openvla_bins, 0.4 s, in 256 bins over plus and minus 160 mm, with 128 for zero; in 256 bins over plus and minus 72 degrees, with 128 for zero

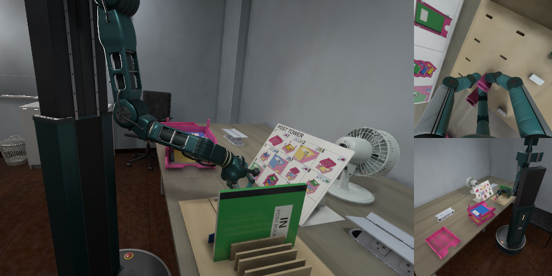R 130 206 763, 34 87 36, -90 41 -14, 10, tips 0 -14 153, 12 7 152, -12 7 152. Base. Camera 1211, 7 -96 -27

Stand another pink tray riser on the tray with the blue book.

130 97 119 128 128 128 0 128 128 128 128 128 128 128 128 128 128 128 128
